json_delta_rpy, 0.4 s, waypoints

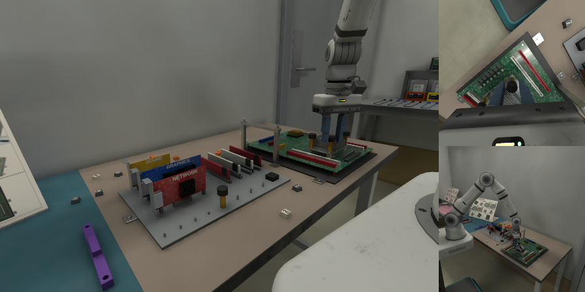R 427 -315 79, 0 0 -100, 45 89 0, 30. Base. Camera 83 274 268, 81 -50 -32, -54 -84 -3

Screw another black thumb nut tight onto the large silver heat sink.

{"arm": {"position": {"x": 0.6, "y": -0.5, "z": 0.5}, "rotation": {"roll": 0.0, "pitch": 0.0, "yaw": 49.3}}}
